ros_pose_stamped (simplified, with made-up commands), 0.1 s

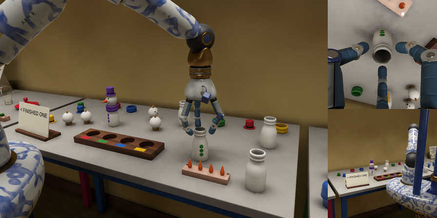R 315 -488 103, -1 0 -100, 38 92 0, 51, tips 0 -34 147, 29 17 146, -29 17 146. Base. Camera -381 -463 392, 94 11 -31, 10 -99 -4
pose: {position: {x: 0.3150, y: -0.4881, z: 0.1030}, orientation: {x: -0.195, y: -0.981, z: 0.002, w: 0.003}}
gripper: {position: 0.0514}
thumb: {thumb_x: 0.0000, thumb_y: -0.0339, thumb_z: 0.1465}
index: {index_x: 0.0290, index_y: 0.0169, index_z: 0.1463}
middle: {middle_x: -0.0290, middle_y: 0.0169, middle_z: 0.1463}
base: {forward: 0.0000, left: 0.0000, turn_left: 0.000}

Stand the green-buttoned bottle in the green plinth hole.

pose: {position: {x: 0.3150, y: -0.4882, z: 0.0947}, orientation: {x: -0.195, y: -0.981, z: 0.002, w: 0.003}}
gripper: {position: 0.0521}
thumb: {thumb_x: 0.0000, thumb_y: -0.0342, thumb_z: 0.1463}
index: {index_x: 0.0291, index_y: 0.0171, index_z: 0.1462}
middle: {middle_x: -0.0291, middle_y: 0.0171, middle_z: 0.1462}
